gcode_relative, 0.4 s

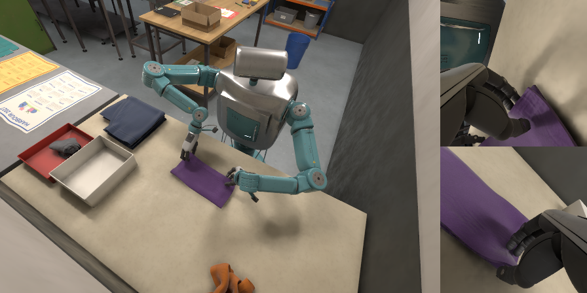R 469 -118 830, 1 0 -100, 100 0 1, 29, tips 15 25 124, 21 69 125, 4 69 125. L 474 111 826, 23 -49 -84, 97 21 14, 27, tips 15 -26 124, 21 -68 125, 4 -68 125. Base. Camera 923 282 1684, -55 -29 -79, -54 84 7

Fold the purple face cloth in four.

T1 G91 G1 X-14.4 Y-0.3 Z4.8 A0.2 B5.1 C0.0 S30.1
T2 G91 G1 X-22.4 Y-1.1 Z1.9 A0.0 B0.0 C0.0 S36.0
